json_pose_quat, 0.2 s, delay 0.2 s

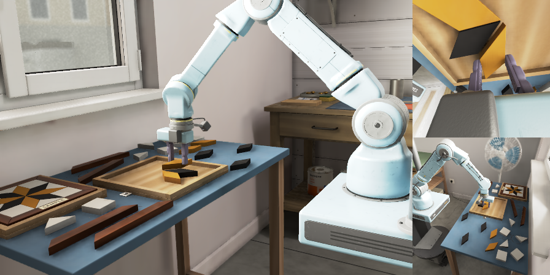R 566 117 827, 1 1 -100, 100 0 1, 38. Camera -136 1040 1146, 54 -81 -22, -84 -55 -4
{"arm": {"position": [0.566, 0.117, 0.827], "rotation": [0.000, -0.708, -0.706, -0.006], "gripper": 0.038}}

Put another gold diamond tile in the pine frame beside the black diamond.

{"arm": {"position": [0.563, 0.119, 0.813], "rotation": [-0.001, -0.708, -0.706, -0.008], "gripper": 0.034}}
